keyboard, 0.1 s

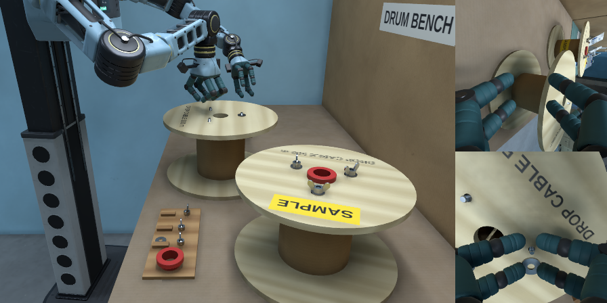R -63 290 1026, 0 100 0, -70 0 71, 9, tips 19 -13 109, 19 12 109, -19 14 109, -19 -14 110. L 68 294 1234, 24 54 -81, 5 -84 -55, 38, tips 19 27 131, 19 -27 131, -19 -27 131, -19 27 131. Base. Camera 1299, 0 40 92, 100 0 0

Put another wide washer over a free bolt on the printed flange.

R> f2 w1 z2 index 0 2 0 ring 0 -2 0
